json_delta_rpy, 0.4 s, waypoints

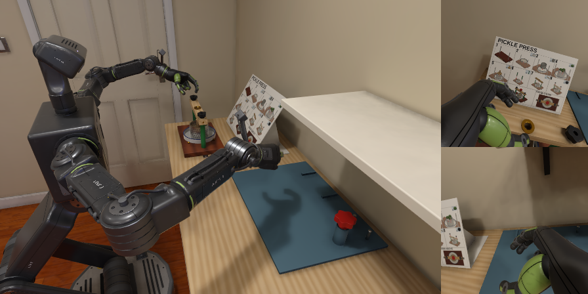R 564 -288 190, 21 75 -63, 96 -27 -1, 57, tips 15 11 124, 24 83 125, 6 83 125, -10 40 66, -22 39 59. L 504 268 247, 19 -74 -65, -97 -26 1, 56, tips 15 -12 124, 24 -82 125, 7 -82 125, -10 -40 66, -21 -39 60. Base. Camera 163 -904 637, 34 80 -50, 92 -39 -1

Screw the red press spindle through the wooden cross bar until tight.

{"right": {"position": {"x": 0.3, "y": 5.2, "z": 1.3}, "rotation": {"roll": -0.3, "pitch": 0.0, "yaw": 0.1}, "thumb": {"thumb_x": -0.2, "thumb_y": -0.7, "thumb_z": 0.1}, "index": {"index_x": 0.1, "index_y": 0.6, "index_z": -0.1}, "middle": {"middle_x": 0.0, "middle_y": 0.2, "middle_z": 0.0}, "ring": {"ring_x": 0.0, "ring_y": 0.0, "ring_z": -0.5}, "little": {"little_x": 0.2, "little_y": 0.0, "little_z": -0.6}}, "left": {"position": {"x": 0.3, "y": 5.6, "z": -1.7}, "rotation": {"roll": -0.3, "pitch": 0.0, "yaw": 0.0}, "thumb": {"thumb_x": -0.1, "thumb_y": -0.3, "thumb_z": 0.0}, "index": {"index_x": 0.1, "index_y": 0.0, "index_z": 0.0}, "ring": {"ring_x": -0.1, "ring_y": 0.1, "ring_z": -0.6}, "little": {"little_x": 0.2, "little_y": 0.0, "little_z": 0.0}}, "base": {"forward": 4.6, "left": -24.9, "turn_left": 2.3}}
